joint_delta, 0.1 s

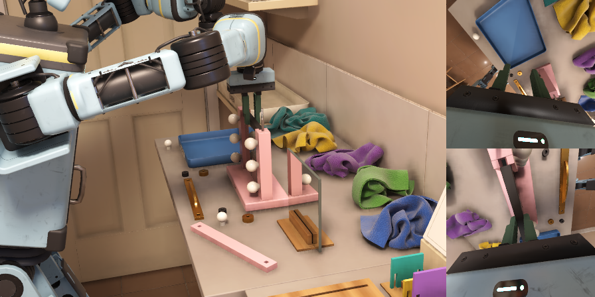R joints 117 9 -97 74 -77 89 -23, 516 -14 191, 0 0 -100, -100 5 0, 14. L joints 136 45 -112 97 -68 89 -85, 481 259 254, 1 0 -100, 74 -68 1, 43. Torso joints 488. Base. Camera 186 -1296 586, 18 92 -33, 97 -21 -6

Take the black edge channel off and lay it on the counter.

R504499503497503505498486 L500500500501500500500500 B500500500
